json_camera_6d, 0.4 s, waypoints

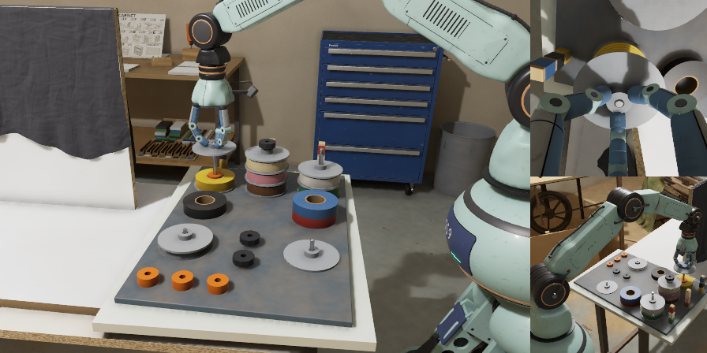R -119 -84 1106, -1 91 40, -37 37 -85, 21, tips 0 -17 146, 16 11 146, -18 9 146. Base. Camera 554, 2 -91 -41
{"arm": {"position": [-0.119, -0.084, 1.106], "rotation": [0.930, 0.158, -0.332, -0.368, 0.372, -0.852], "gripper": 0.021, "thumb": [0.000, -0.017, 0.146], "index": [0.016, 0.011, 0.146], "middle": [-0.018, 0.009, 0.146]}, "base": [0.000, 0.000, 0.000]}

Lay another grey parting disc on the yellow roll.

{"arm": {"position": [-0.119, -0.077, 1.109], "rotation": [0.927, 0.160, -0.340, -0.376, 0.370, -0.849], "gripper": 0.007, "thumb": [0.000, -0.007, 0.142], "index": [0.004, 0.004, 0.140], "middle": [-0.003, 0.002, 0.139]}, "base": [0.000, 0.000, 0.000]}
